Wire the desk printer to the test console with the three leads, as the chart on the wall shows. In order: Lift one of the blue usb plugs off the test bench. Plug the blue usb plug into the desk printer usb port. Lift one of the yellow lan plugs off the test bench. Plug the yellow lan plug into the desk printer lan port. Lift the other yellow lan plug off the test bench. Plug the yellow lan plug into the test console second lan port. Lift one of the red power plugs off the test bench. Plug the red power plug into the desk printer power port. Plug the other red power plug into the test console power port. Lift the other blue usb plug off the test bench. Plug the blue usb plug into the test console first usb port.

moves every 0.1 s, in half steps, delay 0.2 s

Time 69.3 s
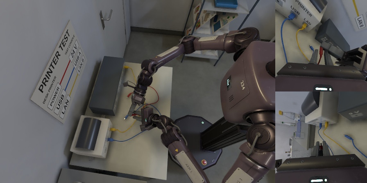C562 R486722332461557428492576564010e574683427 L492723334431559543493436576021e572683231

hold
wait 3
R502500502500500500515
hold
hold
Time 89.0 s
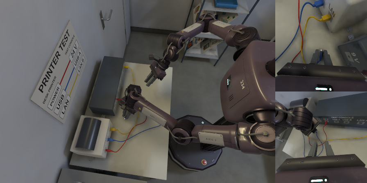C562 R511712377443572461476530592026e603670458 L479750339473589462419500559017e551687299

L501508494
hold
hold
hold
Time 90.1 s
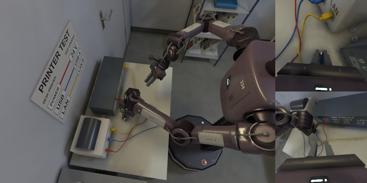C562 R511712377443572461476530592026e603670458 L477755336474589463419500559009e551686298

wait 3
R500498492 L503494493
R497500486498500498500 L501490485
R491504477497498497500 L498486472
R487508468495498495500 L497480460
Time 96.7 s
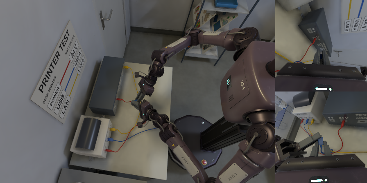C562 R497723354452572450473543586016e584681441 L490722352433538564488410541008e574694239

hold
hold
L505498497
L512494491
R502500502 L526486478
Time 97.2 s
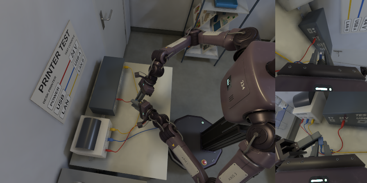C562 R497723354452572450473543586016e584681441 L490722352433538564488410541022e574694239

L541478462
R502500508504504501500 L545476453495502503500
R498502519509508502500 L538482450487506505500
R494508530515514501500 L524490452479510509500
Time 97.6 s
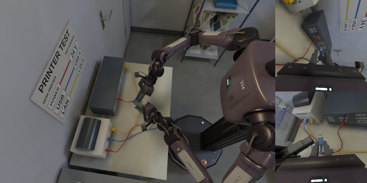C562 R497723354452572450473542587016e584681441 L496719346433538563488410542022e577691234

R493512543521520501500 L513500456472512512500
R491512549523524501500 L505504458468512513500
R491514551523524501500 L505506460468512513500
R493514551525524501500 L505506458468514513500
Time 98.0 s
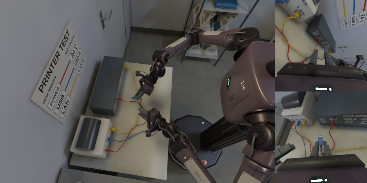C562 R496726362446577466484531594016e584680441 L501717335434544561499418557022e581682224

R493512553525526503500 L507504457468514511500
R493512553525524503500 L505504458468512513500
R493514549523522501500 L503504458468512513500
R491522541519518502500 L505504460468514511500
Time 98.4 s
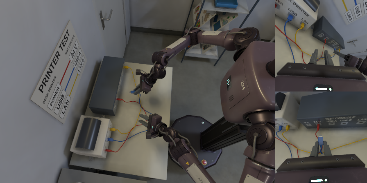C562 R493729373441580491502513599016e582679440 L502718326435552556513435575022e581673219

R486536530513512501500 L505504458470512513500
R481544517506508501500 L505504458470512513500
R477550509 L505504458468514513500
R475544506 L505504458468514513500
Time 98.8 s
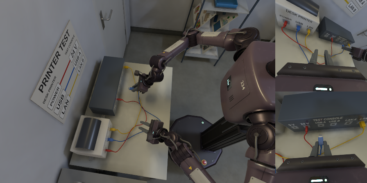C562 R490736381441580508514500599016e580680438 L502720316435558549526457586022e583667215

R475528506 L505504458468512511500
R478514503 L503504458468512513500
R486504503 L503502460470512513500
R494498501 L505502468476510510500
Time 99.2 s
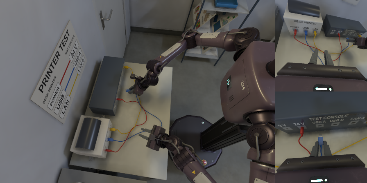C562 R484744382441580509515500599016e578680435 L502721306434563541538482591022e585660212

R500498502 L505500478483506506500
L504500489491502504500
hold
hold
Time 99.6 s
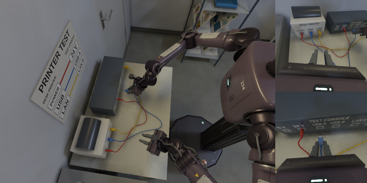C562 R482744382440580509515500599016e577680435 L503721300432565535545499589022e588656210

hold
R498498502
R493498504
R484496504
R479496505500500498500
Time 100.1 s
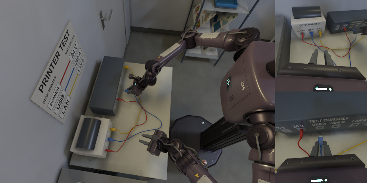C562 R482745383440580509515500599016e577680435 L503722300431564534545500589022e588656210

R477496505
R479498505
R482498504
R487498505
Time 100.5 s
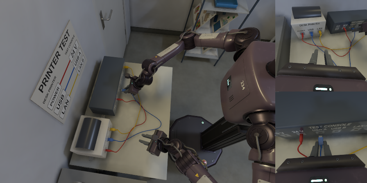C562 R477744383441580509515500599016e575679432 L503722300432564534545500589022e588656210

R491498504
R491498504
hold
R493498504500502502500
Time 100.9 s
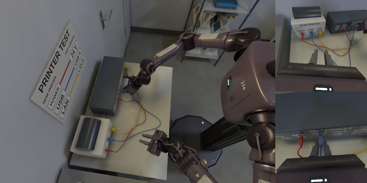C562 R474744384441581509514500599016e573678430 L503721300431564534545500589022e588656210

hold
hold
R491498504
R485498505
R480498504
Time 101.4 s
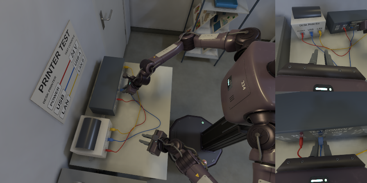C562 R474744384442581509515500599016e573678430 L503722300431564534545500589022e588656211

R480498504
hold
R495498503
R498498502
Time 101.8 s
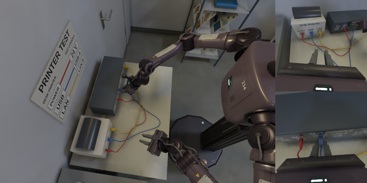C562 R473744384442581509515499599016e572678429 L503721300431564534545500589022e588656211

R504498501
R506498501
hold
hold
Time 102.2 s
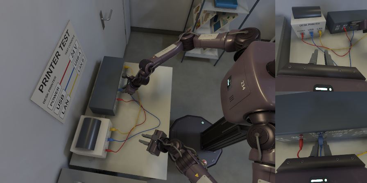C562 R473744384441580509515500599016e572678430 L503722300432564534545500589022e588656211

hold
R504498501500500500512
hold
hold
hold
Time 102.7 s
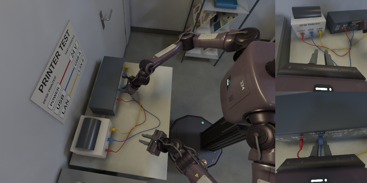C562 R473744384441580509515500599016e572678430 L503722300432564534545500589022e588656210

hold
hold
R502498502
R506492501
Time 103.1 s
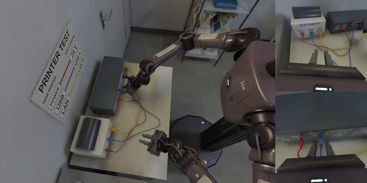C562 R473744384441580509515500599028e572678430 L503722300431564534545500589022e588656210

R512484499
R524468499
R534452496 L502498502500500500540
R544440494 L502498502500500500540
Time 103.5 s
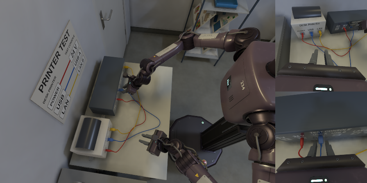C562 R475742383441580509515500599028e573678431 L503722300432564534545500589022e588656210

R552438493500500500540 L502498500500500500540
R558446493500500500540 L504498499500500500540
R564456492500500498540 L502498502500500500540
R566462493500500498540 L502500502500500500540
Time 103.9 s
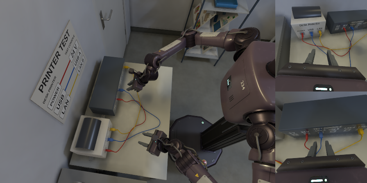C562 R485729382440580509515500599028e576678435 L503722300432564534545500589047e588656210

R566466493502500500540e501498504 L502500502500500500540
R563470490502500500540e488470511 L502498502500500500531
R559470489500500498537e474428520
R544478494e474422520 L502498500
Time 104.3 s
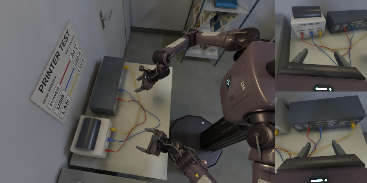C562 R499721380440580509515500599081e578678437 L503722300432565534545500589100e588656210

R529488500e482442512
R517496502
hold
hold
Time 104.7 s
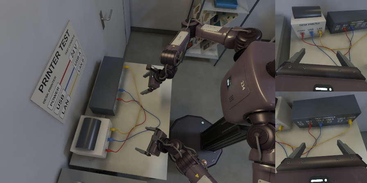C562 R506717378441580509515500599110e574665441 L503722300432564535545499589110e588656210

hold
hold
hold
hold
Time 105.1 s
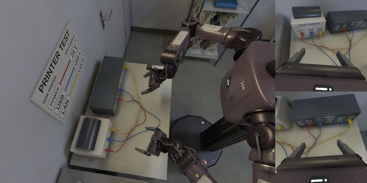C562 R507717379441580509515500599110e574664441 L503722300432564534545500589110e588656210

hold
hold
hold
hold
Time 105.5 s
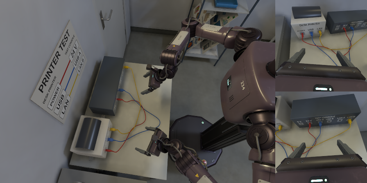C562 R507717379441580509515500599110e574664441 L503722300432564534545500589110e588656210

done
